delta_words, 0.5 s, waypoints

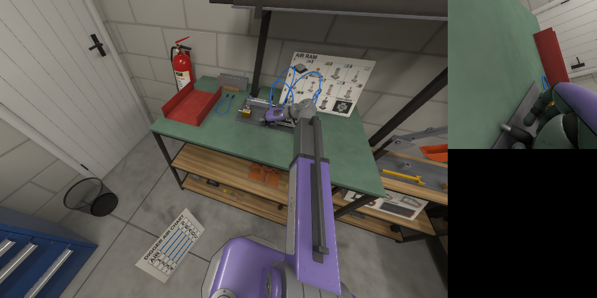R 247 560 659, -3 87 49, -99 -11 13, 9, tips 18 28 104, 17 68 105, 6 36 86, -8 31 78, -19 32 70. Base. Head 20 50. Camera 1396, 0 77 64, 100 0 0

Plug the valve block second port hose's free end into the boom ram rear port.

R down 2 away 1 tipaway 0 close 8t500505500i501493499m500500500r500500500l501500500 B500500500
